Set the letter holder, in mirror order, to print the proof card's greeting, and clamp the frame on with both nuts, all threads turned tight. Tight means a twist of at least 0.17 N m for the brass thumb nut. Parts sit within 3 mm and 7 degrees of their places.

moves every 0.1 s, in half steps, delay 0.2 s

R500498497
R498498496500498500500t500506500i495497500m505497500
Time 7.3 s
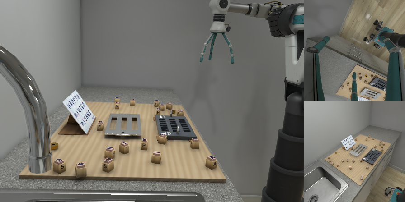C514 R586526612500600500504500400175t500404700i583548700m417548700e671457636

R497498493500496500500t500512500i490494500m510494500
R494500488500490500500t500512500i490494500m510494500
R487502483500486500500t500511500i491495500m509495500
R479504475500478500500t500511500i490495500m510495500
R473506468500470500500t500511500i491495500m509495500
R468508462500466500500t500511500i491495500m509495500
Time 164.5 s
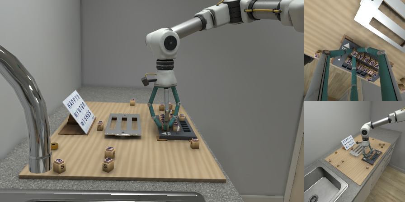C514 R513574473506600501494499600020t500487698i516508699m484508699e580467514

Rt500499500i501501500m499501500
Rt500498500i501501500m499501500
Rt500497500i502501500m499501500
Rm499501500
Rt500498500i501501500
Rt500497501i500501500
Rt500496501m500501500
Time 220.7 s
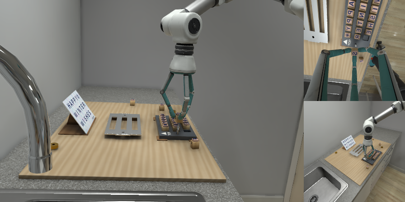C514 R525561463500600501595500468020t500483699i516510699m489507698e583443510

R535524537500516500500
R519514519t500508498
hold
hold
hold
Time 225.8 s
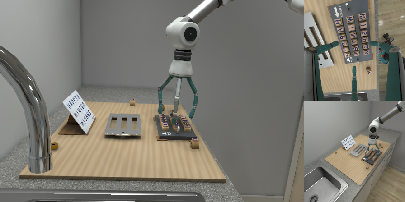C514 R520566479496600500576503435121t500433700i558534700m442533700e587439510

R364496555500568497500m493504499
R368496552498568499500
R381498552500562500500
R400502546500554500500
R424506536501544498500
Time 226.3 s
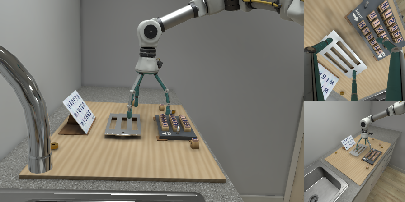C514 R491566490499600500537500407160t500414700i575543700m425543700e573458510

R450508525501532498500
R471506513503520500500
hold
hold
hold
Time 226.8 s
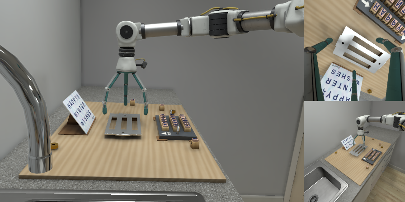C514 R475568498501600499508499400160t500414700i575543700m425543699e564483506

hold
hold
hold
R506496499
R507494500
hold
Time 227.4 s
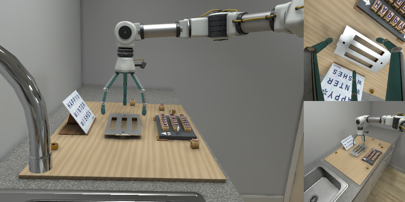C514 R474568498500600500507500400160t500414700i575543700m425543699e564484506

hold
hold
hold
R506502499
R506508499
R506520499
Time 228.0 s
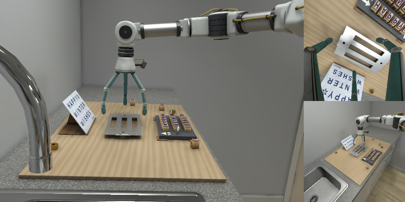C514 R475568498500600500507500400160t500414700i575543700m425543699e564484506

R507528497
R507534497
R506536499
R504534498
R504528498
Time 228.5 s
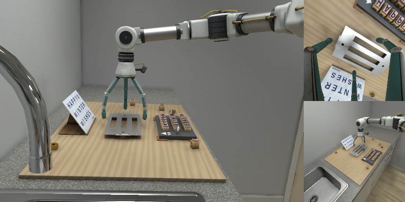C514 R475573498500600500507500400160t500414700i575543700m425543699e564485506

R504520498
R504512501
hold
hold
R504498498
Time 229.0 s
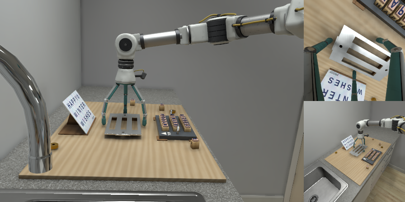C514 R475579498500600500507500400160t500414700i575543700m425543699e563488505

Rt500502500i498499500m503499500
Rt500508500i494496500m508496500
Rt500511500i491495500m511494500
Rt500511500i491495500m511494500
Rt500511499i491495499m501500500
Rt500501500i497499500m504498501
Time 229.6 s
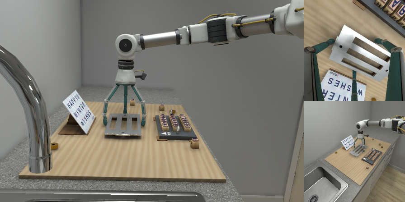C514 R475579498500600500507500400141t500424700i567539700m434538699e563488505

Rt500504501i492495502m512492502
Rt500504501i490495502m518489502
Rt500506501i489496502m514492502
Rt500506501m513495501
Rt500506501
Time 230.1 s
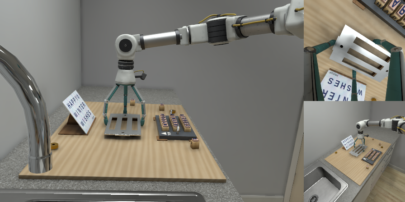C514 R475579498500600500507500400136t500427700i566536700m435537699e563488505

Ri488497502
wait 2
R504488498
R504480498i488498501
R503466500499500502500
R506456499
R512446501
R520444500
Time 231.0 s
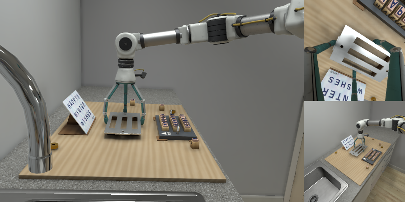C514 R475577498500600500507500400136t500427700i565538700m435537699e564486506

R536450501
R552460503
R574472504e534382515
R588484505
R600490506t500504501i488497502m514495502
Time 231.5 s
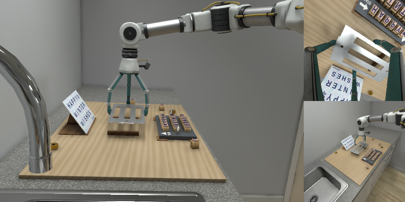C514 R480568499500600500507500400136t500428700i565538700m435537699e568468509

R606496508498502499500
R609496507498504499500
R609498507i487497501
R607496506
R604498506
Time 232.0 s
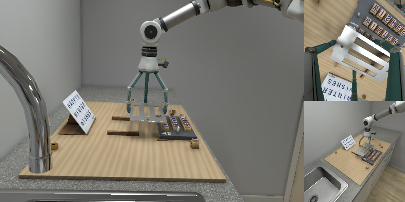C514 R498567500500600501506501400136t500428700i565538701m435538699e577449510

R592502505i488498501m514495501
R576508504
R555512503t500503500
R537512500
R522506501m514496502
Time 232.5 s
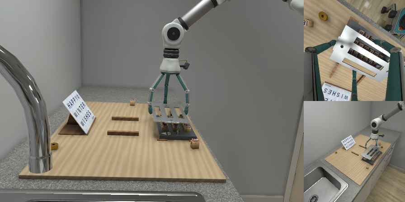C514 R519568501500600500505500400136t500428700i565538700m435538699e588436509

R511502498
hold
hold
hold
hold
hold
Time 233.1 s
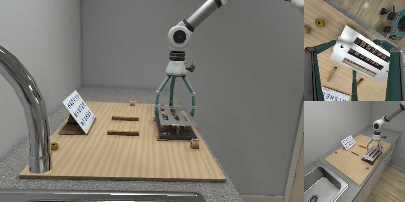C514 R523569502500600500505500400136t500428700i565538700m435538700e589435509

R500498497
hold
hold
hold
Rm515496501
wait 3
R504498498
hold
R504502498
R501504498
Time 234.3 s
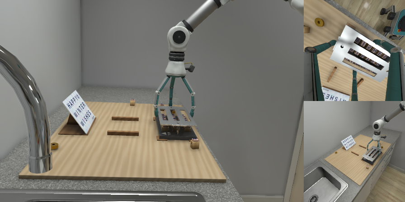C514 R522570502500600500505500400136t500428700i565538700m435539699e589436509

R501506498
R501508498
R504510498
R504512498
R502512497
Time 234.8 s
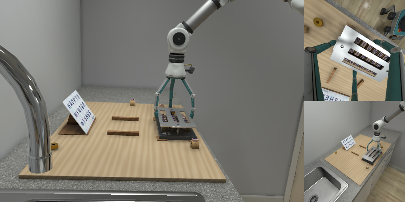C514 R522572502500600500505500400136t500428700i565538700m435539699e588437509

R501512498
R502510497t499502500
Rt499502500
R502502497t499502501
Rt499503501
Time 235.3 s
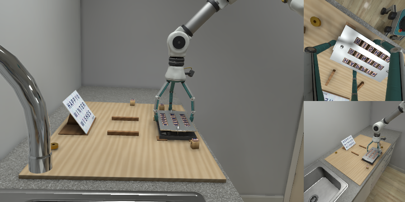C514 R522575502500600500505500400136t500428700i565538700m435539699e587438510

Rt499503501
Rt499503500
Rt499502500
Rt499502500
Rt499502500
Rt500501500i494499501m507498501
Rt500501500i500500501m500500501
Rt500499500i501501500m499501500
Rt500498500i501501500m499501500
Rt500497500i501501500m499501500
